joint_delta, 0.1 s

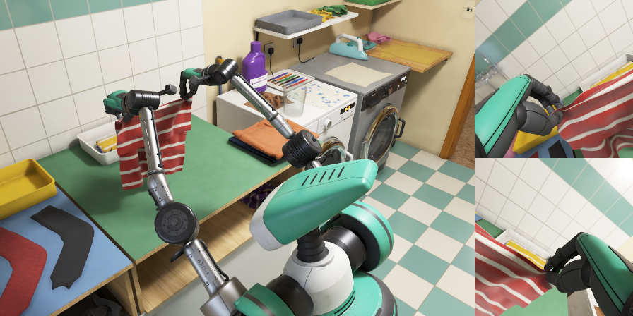R joints 137 13 -65 37 58 -71 23, 769 -150 1230, 44 5 -90, 90 -2 44, 0, tips 14 38 124, 23 49 125, 6 50 124, -10 43 56, -22 42 51. L joints 138 4 -62 30 55 -70 23, 769 88 1233, 44 -6 -89, -90 2 -44, 0, tips 17 -40 123, 24 -55 125, 6 -55 124, -11 -43 56, -22 -42 51. Torso joints 106. Base. Camera -219 598 1791, 58 -59 -55, -71 -70 0

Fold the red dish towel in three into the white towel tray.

R500501500500500500499500t503520492i498491496m500492496r500500500l501500500 L500500500501500500500500t500485494i498509497m500507497r500500500l501501500 B500500500
